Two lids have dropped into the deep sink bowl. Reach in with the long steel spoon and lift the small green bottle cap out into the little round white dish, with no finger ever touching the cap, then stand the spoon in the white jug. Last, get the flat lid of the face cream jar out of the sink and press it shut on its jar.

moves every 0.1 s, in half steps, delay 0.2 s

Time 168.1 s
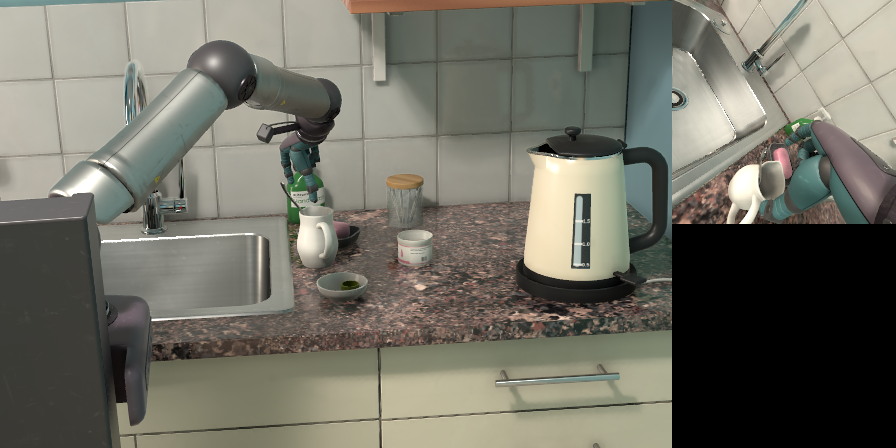C519 R481650738511598518454489588061t517495624i515598625m507544573r490541564l479539558e458575629

Rr500499501
Rr500499501
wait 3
R496488496
R496470494
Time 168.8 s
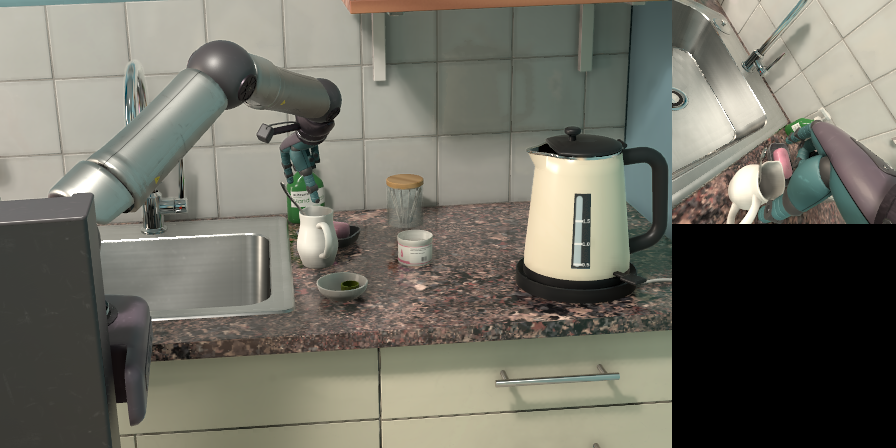C519 R481650738511598518454489588064t515493624i515601625m507544574r490540566l479539559e458575629

R496450494
R496432492
R494430492
R494438494
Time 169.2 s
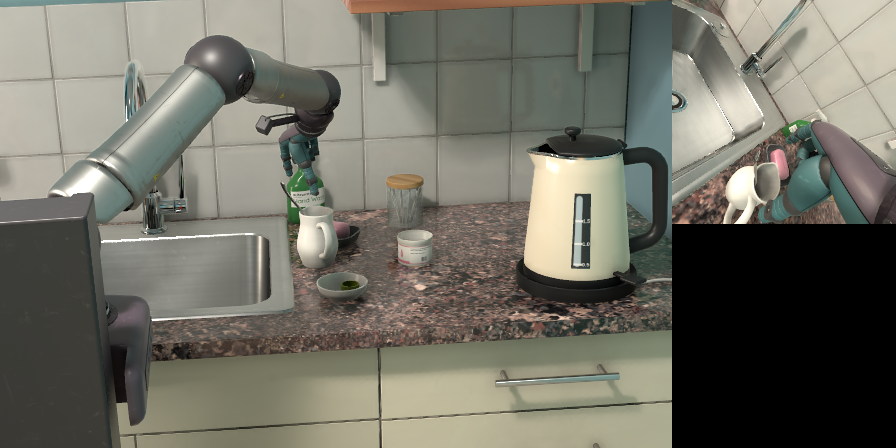C519 R480644738511598518454489588064t515493624i515601625m507544574r490540566l479539559e456572627

R496456494
hold
hold
hold
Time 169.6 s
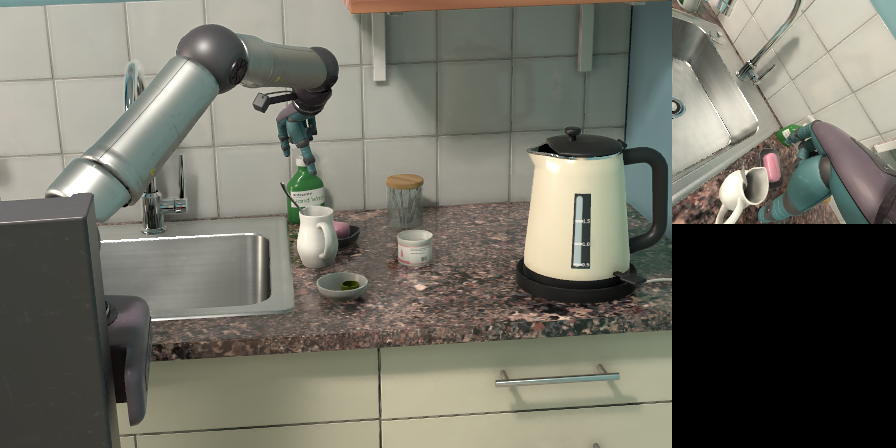C519 R480635737511598518454489588064t515493624i515601625m507544574r490540566l479539559e455569626

hold
R476500492500508496500
R450504485498516492500
R416506478496526486500
R393510470494532480500
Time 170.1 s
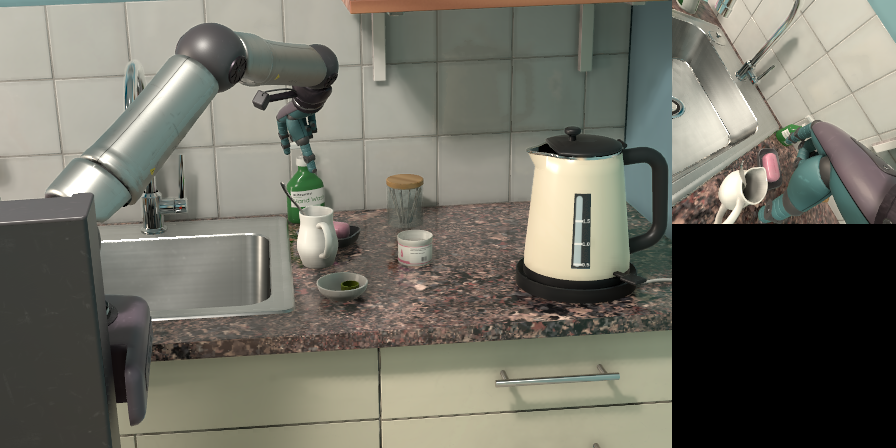C519 R479635737512598517456490589064t515493624i515601625m507544574r490540566l479539559e452565625

R383516468494538478500
R383524466494540476500
R395536470496542476500
R405546474496542476500
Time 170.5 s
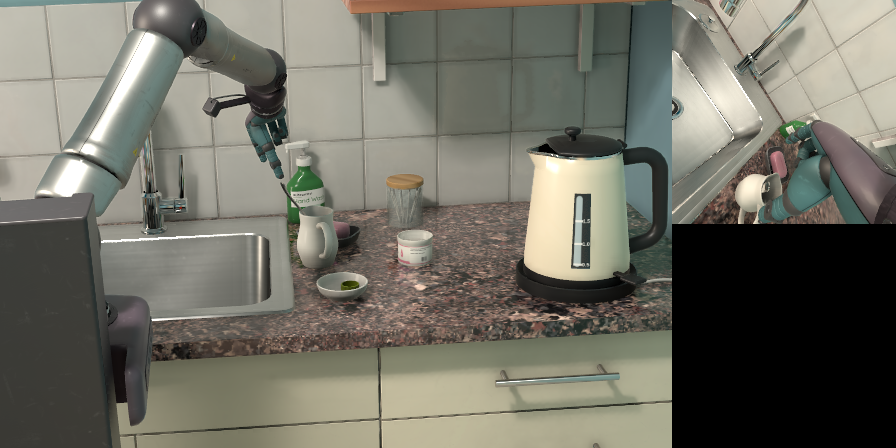C519 R462638732526596510472497596064t515493624i515601625m507544574r490540566l479539559e431552624

R416560480497544474500e311520544
R426574484495544474500e305554552
R434588489495544472500
R442598493495546472500
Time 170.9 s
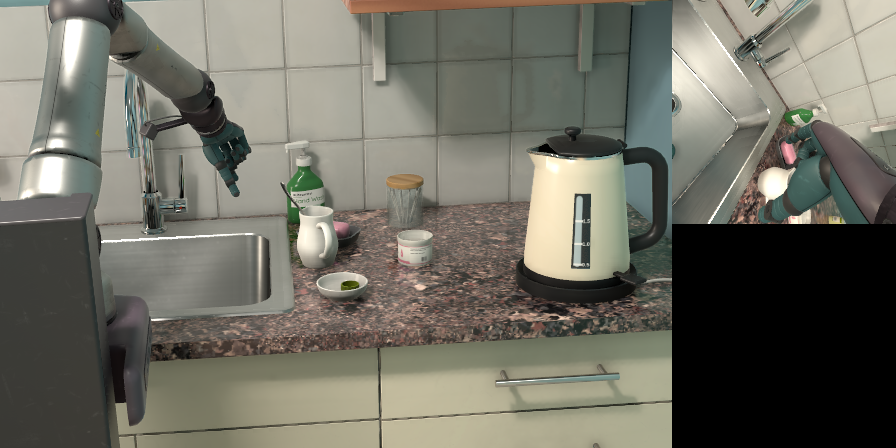C519 R446647728540592499497502600064t515493624i515601625m507544574r490540566l479539559e401553630

R444602495495546470500
R446604497495546470500
R450608495495544472500
R454610495495540474500
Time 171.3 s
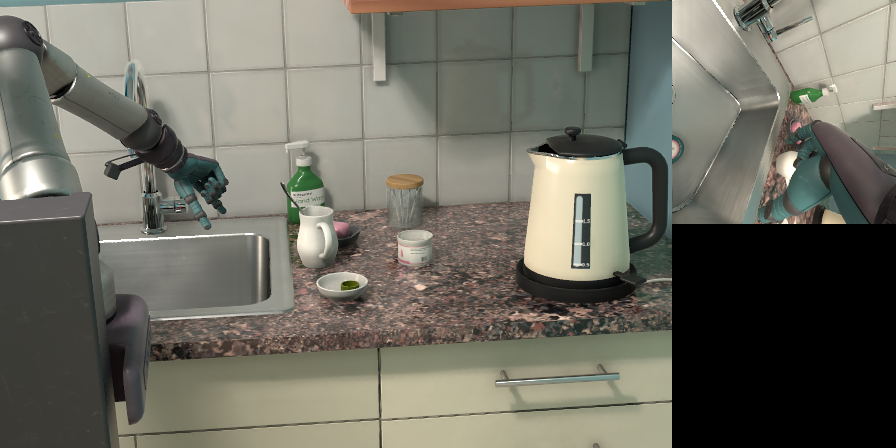C519 R437663726551584484524504597064t515493624i515601625m507544574r490540566l479539559e371575639

R462614495496534478500
R468614495496530482500
R478614494496522488500
R484612496498516492500
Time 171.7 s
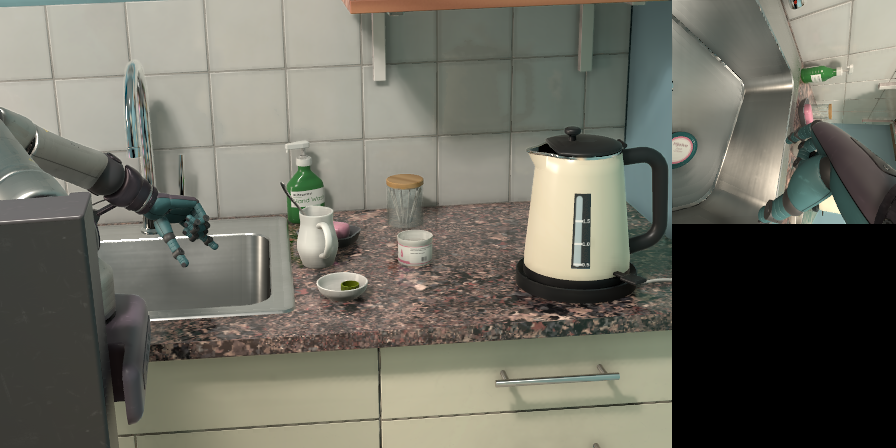C519 R429681725558576469546502589064t515493624i515601625m507544574r490540566l479539559e359602643

R492612496498510494500
R496612496
R500612496
R502608498
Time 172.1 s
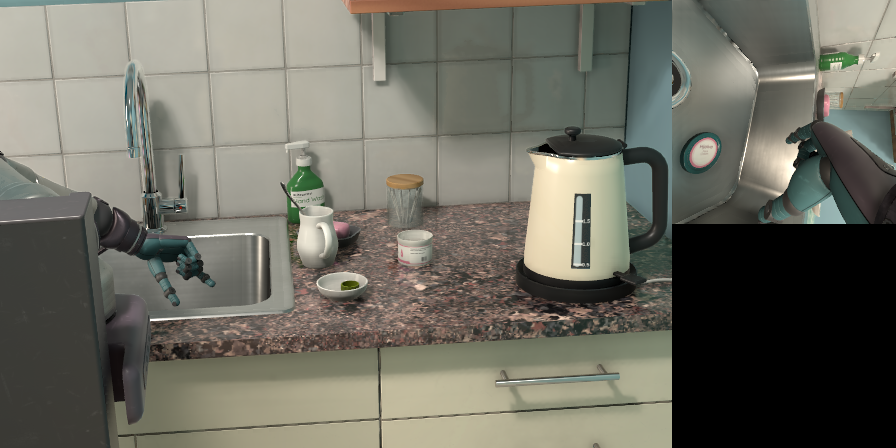C519 R426700725558572462554500584064t515493624i515601625m507544574r490540566l479539559e361619645

R502592498
R502570498
R502542498
hold
